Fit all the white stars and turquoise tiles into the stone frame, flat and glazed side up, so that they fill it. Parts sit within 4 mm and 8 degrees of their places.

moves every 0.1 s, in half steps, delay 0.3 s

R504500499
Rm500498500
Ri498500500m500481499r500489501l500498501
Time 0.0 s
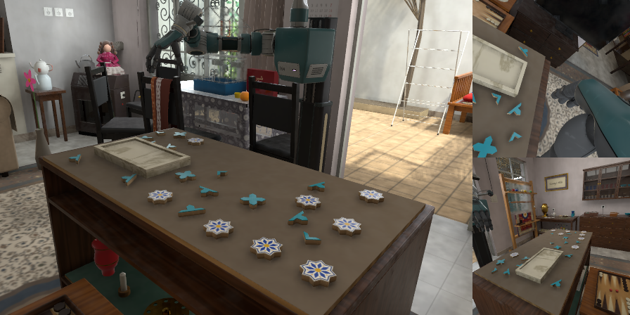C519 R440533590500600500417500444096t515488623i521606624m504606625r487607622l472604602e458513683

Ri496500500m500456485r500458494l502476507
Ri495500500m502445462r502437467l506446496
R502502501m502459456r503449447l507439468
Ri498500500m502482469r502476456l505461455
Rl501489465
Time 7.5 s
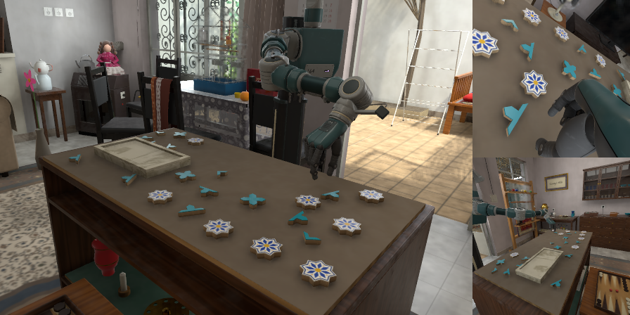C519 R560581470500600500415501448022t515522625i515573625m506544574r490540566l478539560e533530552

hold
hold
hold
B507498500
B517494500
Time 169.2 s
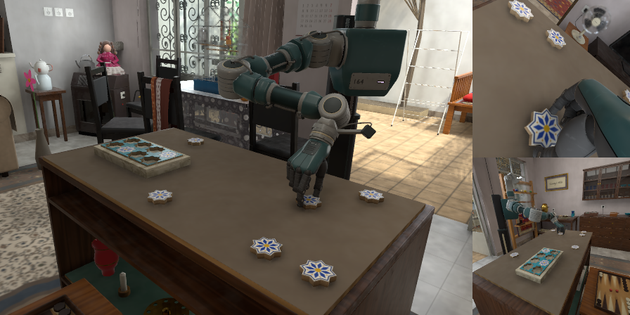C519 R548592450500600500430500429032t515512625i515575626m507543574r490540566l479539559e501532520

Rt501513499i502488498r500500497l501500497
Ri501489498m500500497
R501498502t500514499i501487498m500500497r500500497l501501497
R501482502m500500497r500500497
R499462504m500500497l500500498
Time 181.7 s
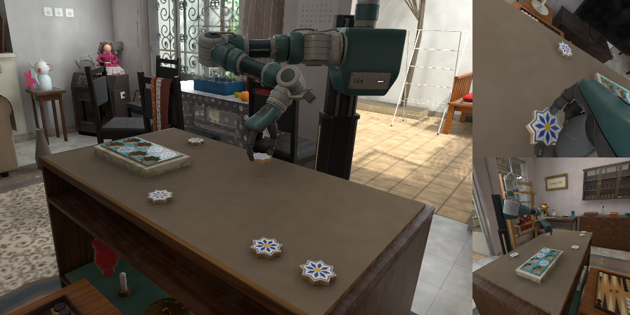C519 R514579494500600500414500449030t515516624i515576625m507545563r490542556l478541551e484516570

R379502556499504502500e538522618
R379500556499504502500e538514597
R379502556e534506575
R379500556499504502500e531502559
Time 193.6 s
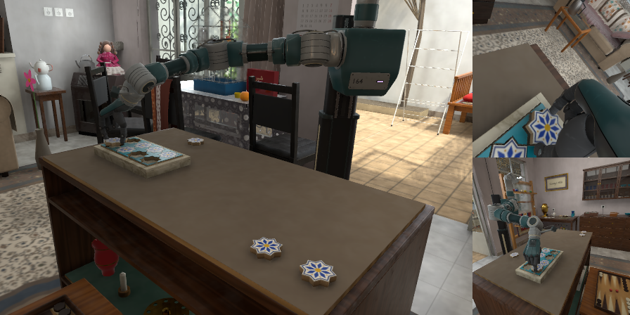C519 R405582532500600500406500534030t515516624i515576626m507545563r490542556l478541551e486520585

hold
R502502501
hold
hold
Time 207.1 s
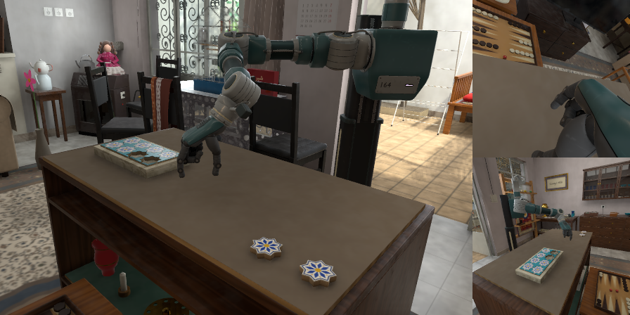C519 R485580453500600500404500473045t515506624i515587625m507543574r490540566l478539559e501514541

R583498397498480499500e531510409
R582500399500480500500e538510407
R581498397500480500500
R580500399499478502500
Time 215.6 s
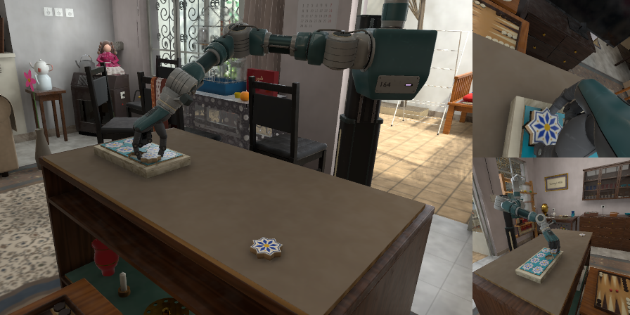C519 R441584499500600500410500457030t515516624i515576625m507545562r490542556l478542551e504506577

hold
R504500501t501507499i501493499
R503500503t500501500i500499500
Rt500499500i500501500
Rt500499500i500502500
Rt500498500i500502500
Rt500497500i500502500
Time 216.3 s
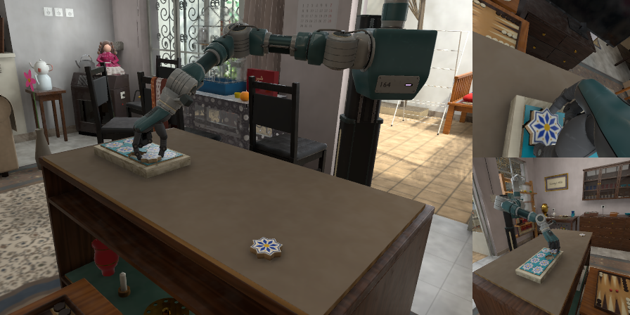C519 R441584499500600500410500457032t515514624i515577625m507545562r490542556l478542551e504506578

Ri500503500m500499503r500499502l500499502
Rt500499500i500503500m500498507r500499504l500499503
R504498499t500499500i500503500m500498508l501498506
R505486497t500494500i500507500m500499507r500499506l500499504e501508504
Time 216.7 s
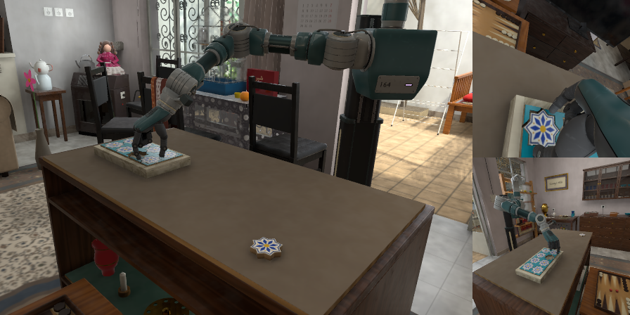C519 R441584499500600500410500457036t515512624i515579625m507545563r490542556l478542551e504506578

R509476490m500500505l500500503
R529480465500498500500r500499504l500500502
R549492439
R567498415500498500500r500500502
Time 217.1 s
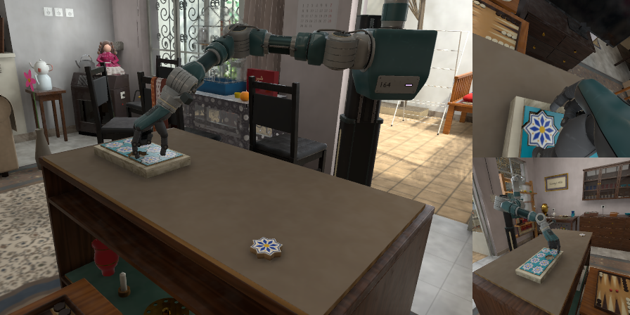C519 R442581499500600500410500457042t515507624i515586625m507543572r490540563l478540557e505507578

R574502405500498500500l501500501
R578502400
R579502402500498500500
R579500402500496500500l500499501
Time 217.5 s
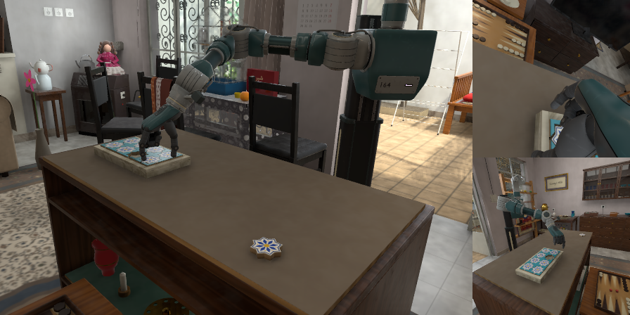C519 R452580485500600500410500456045t515505624i515587625m507543574r490540565l478540558e503507573

R579500402
R579500402500498500500
R577500402500496500500
R577500402
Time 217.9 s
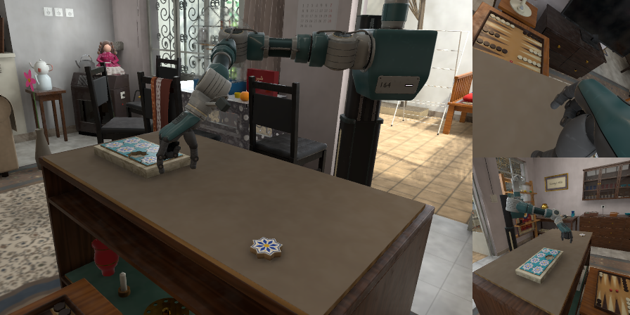C519 R470580461500600500411500454045t515505624i515587625m507543574r490540566l479539559e500511554

R579500402500498500500e514514404
R579500402500498500500
R576498404499498502500
R578502404499496502500
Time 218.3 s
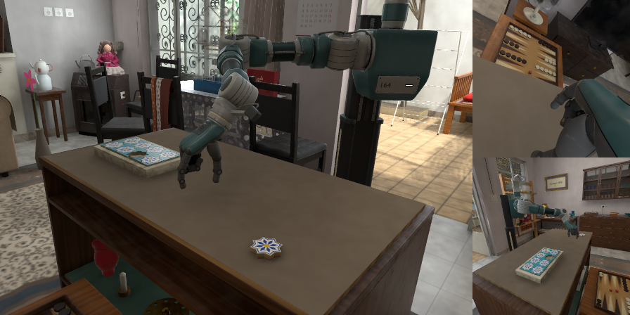C519 R487581440500600500412500452045t515505624i515587625m507543574r490540566l479539559e502515534

R578500404
R578500404500498500500
R575504408498498499500
R565516421
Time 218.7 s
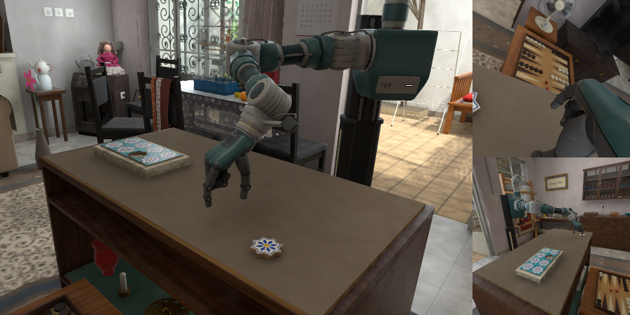C519 R503580418500600500413500450045t515505624i515587625m507543574r490540566l479539559e510518513

R551526440500498500500
R531530465
R515526484
R505516497498500501500
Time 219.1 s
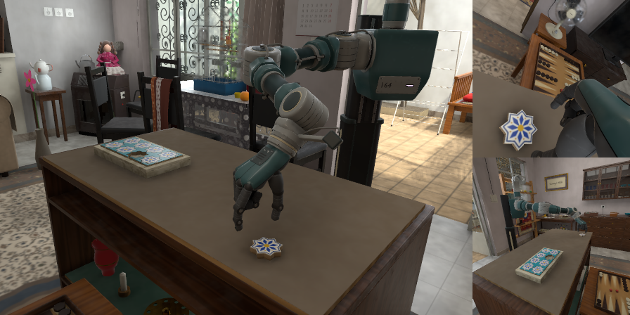C519 R516583401500600501414501449045t515505624i515587625m507543574r490540566l479539559e522521496

hold
hold
R501500502
hold
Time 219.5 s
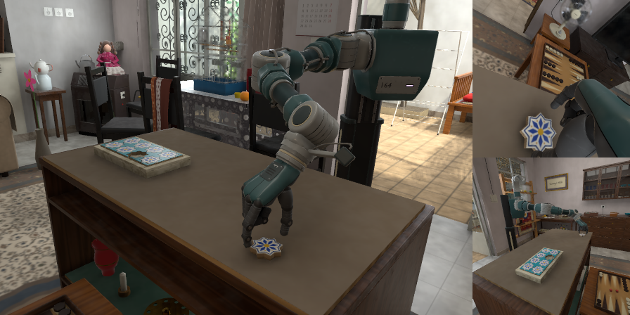C519 R518587399500600500414500449045t515505624i515587625m507543574r490540566l479539559e525523493

hold
hold
R501500504
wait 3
R505510504500498500500t500505500i500495500
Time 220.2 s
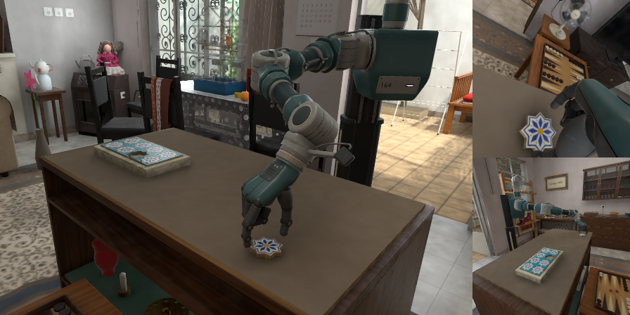C519 R518587399500600500414500449045t515505624i515587625m507543574r490540566l479539559e525523494

R507520504500496500500
R507522504500496500500i500495500
R503518503t500504500i500495500
R501512502t500504500i500495500
Ri500495500
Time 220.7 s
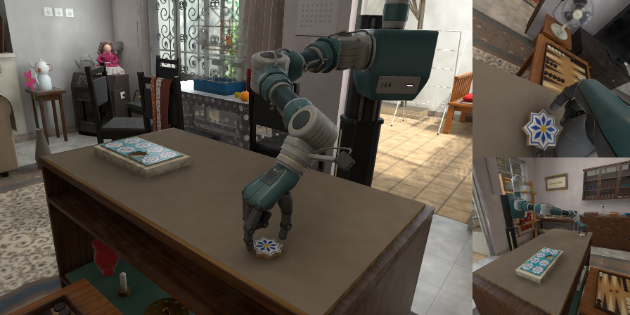C519 R518590399500600500415500448039t515509624i515583625m507543574r490540566l479539559e525524494

Rt500503500i500495500
Rt500504500i500495500
Rt500499500i500499500
Rt500504500i500496500
Rt501509499i501491499m500500498r500500497l500500498
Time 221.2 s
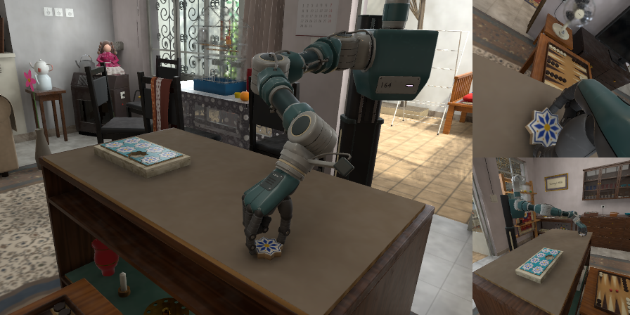C519 R518592399500600500415500447032t515513624i515577625m507543574r490540566l479539559e525525494

Rt501513498i501488498m500500497l501500497
Rm500500497r500500497
Rt500514498i501487497m500500497r500500497l501501497
R503496503i501487498m500500497r500500497
R503480503m500500497r500500497l500500498
R498462506m500500497r500500497l500500498
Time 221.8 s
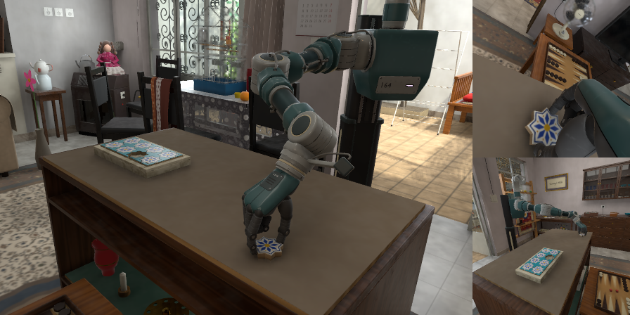C519 R518592399500600500415500447029t515515624i515575625m507543571r490540563l479539557e525525494

R486446521
R469440541m500500497r500501498l500501498
R448456570500502500500
R429476592
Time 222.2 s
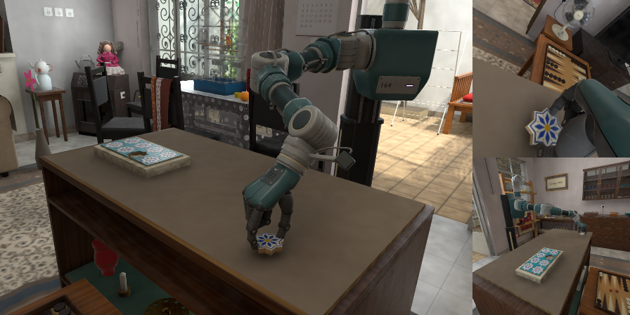C519 R518587400500600500415500447029t515515624i515575625m507543567r491540559l479540554e522522496

R419492603500504500500m500501498r499501499l500501499
R419498603
R422502602
R422500600500502500500t501513499m500501499r500501499
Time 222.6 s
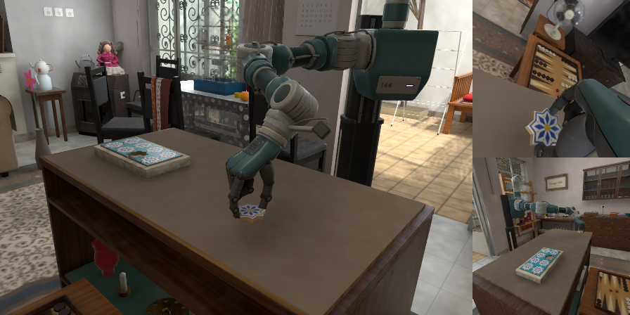C519 R505579415500600500414500448029t515515624i515575625m507543564r491541558l479541552e510518514

R420500601500504500500
R419500603502504499500
R419500603
R420500601500502500500
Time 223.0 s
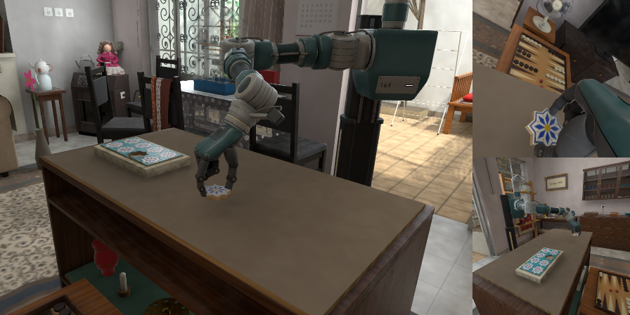C519 R488579437500600499413499450030t515515624i515575625m507545563r490542556l478541551e502515535

R420500601500504500500e495484586
R420500601500504500500e502486584
R420500601e505490574
R419500603500502500500e509488569
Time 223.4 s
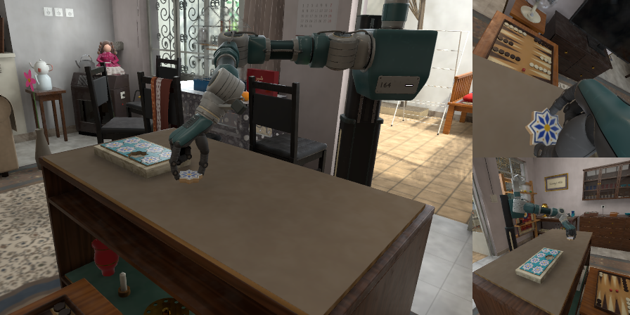C519 R471579458500600500412500452030t515515625i515575625m507545562r490542556l478541551e500511555

R419500603500504500500e512490566
R420500601
R422500602499504502500
R423502598
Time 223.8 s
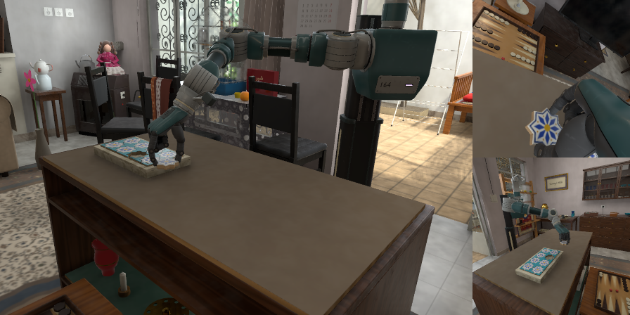C519 R455579477500600500412500453030t515515625i515575625m507545562r490542556l478541551e502509567

R432506588e509500528
R444510571500502500500e506508516
R463514547e501508504
R479516527e499506498
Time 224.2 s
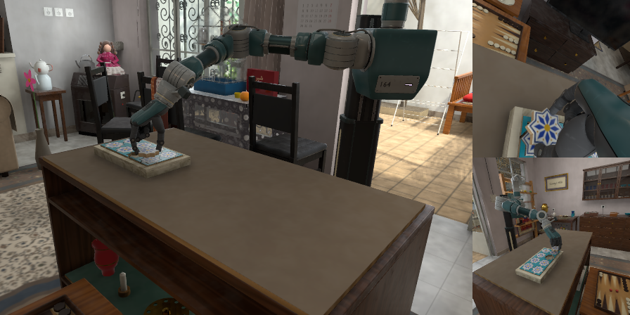C519 R438579499500600500410500455030t515515625i515575625m507545562r490542556l478541551e504507577

R495512511e497506495
R501504502
hold
hold
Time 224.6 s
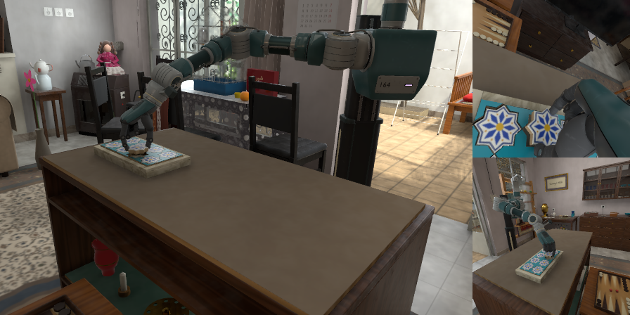C519 R429582510500600500410500456030t515515625i515575625m507545562r490542556l478541551e505508580

hold
hold
R503502497
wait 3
R504504501
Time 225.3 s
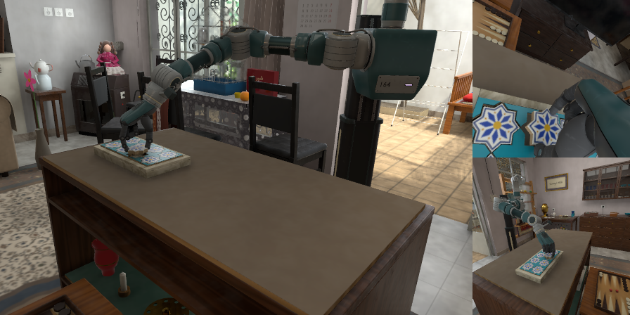C519 R429582510500600500410500456030t515515625i515575625m507545562r490542556l478541551e505508580

R504508499500502500500
R504510499
R504510499
hold
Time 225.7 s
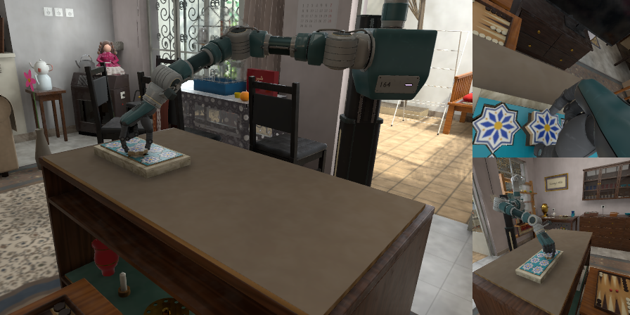C519 R429583510500600500410500456030t515515625i515575625m507545562r490542556l478541551e505508580

R502502501
hold
hold
Rt501510499i501490499r500501500
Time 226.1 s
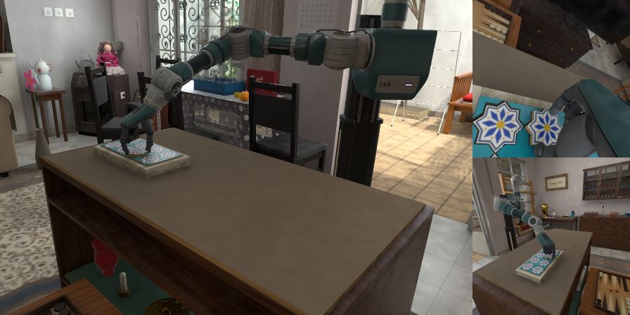C519 R429584510500600500410500457030t515515625i515575625m507545562r490542556l478541551e505508579

Rt500503500i500497500
Rt500499500i500501500r500499500
Rt500499500i500501500r500499500
Rt500498500i500502500
Rt500498500i500502500
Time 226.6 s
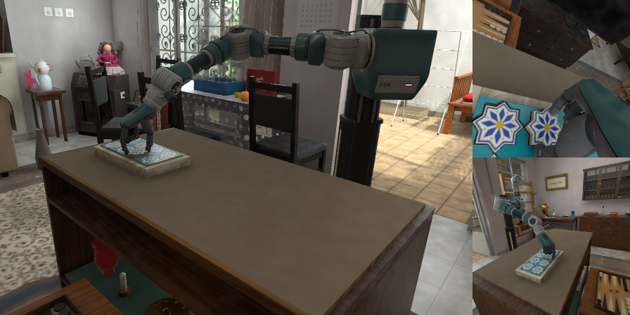C519 R429584510500600500410500457032t515514625i515576626m507545562r490542556l478541551e505508579

Rt500496500i500505500m500499502r500500501l500499501
Rt500499500m500499506r500498503l500499504
R502496499m500500507r500499506l500499503
R502482499t500495500i500506500m500500506r500499504l501499506
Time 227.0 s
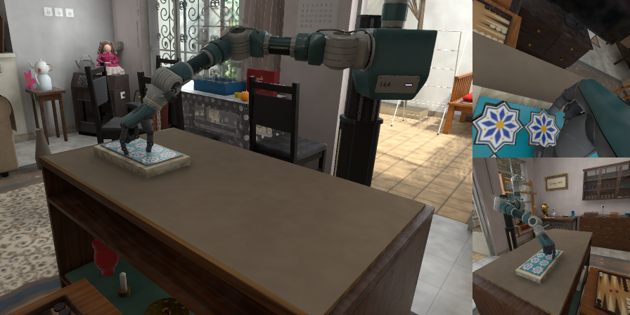C519 R429584510500600500410500457035t515512625i515579626m507545563r490542557l478541552e505508579

R504466501t500489500i500511500m500500506r500500503
R508444502t500485500i500516500r500500502l501499504
R514424502t501483499i501516499r500500502e508492521
R535412508t501487498i501512497m500500502r500500502e515486536
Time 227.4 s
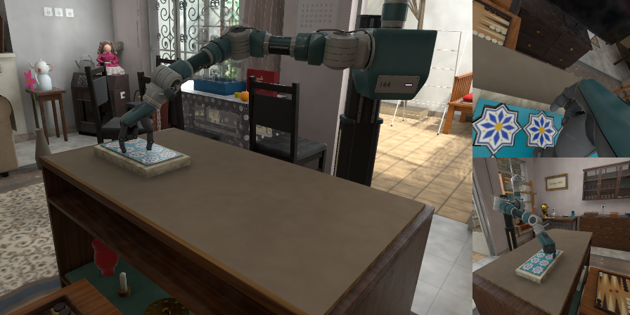C519 R429581510500600500410500457044t514506625i515587626m507544571r490540562l479539558e505508580

R559412513r500500502e523476549
R588436520r500500502e531476559
R608466524e539476566
R617490526e541482564
